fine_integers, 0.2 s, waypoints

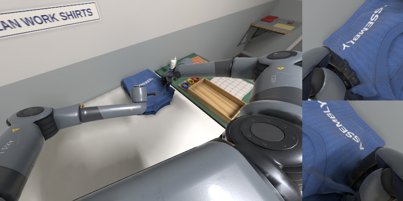R 614 -329 83, -2 -1 -100, 87 50 -3, 17, tips 17 30 123, 25 62 124, 6 64 125, -14 60 121. L 544 -91 80, 5 0 -100, -100 -5 -5, 16, tips 17 -31 123, 25 -61 124, 6 -65 125, -14 -61 121. Base. Head -20 53. Camera 119 -25 625, 57 -21 -80, -34 -94 0
61374,-32915,8261,-15704,-27070,358,1711,1713,2976,12321,2490,6232,12425,560,6442,12451,-1377,6046,12121,54438,-9083,7984,-22437,21447,-525,1556,1710,-3092,12339,2483,-6134,12370,560,-6462,12463,-1381,-6083,12101,0,0,0,-3516,9205

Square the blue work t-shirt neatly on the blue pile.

61744,-32800,8135,-15694,-27054,382,0,1951,5919,11226,2372,4618,11873,560,5445,12132,-1368,5746,12129,54862,-9055,7858,-22409,21484,-477,0,1964,-5742,11399,2369,-4975,11986,560,-5650,12161,-1371,-5970,12102,-24,0,-10,-3501,9220
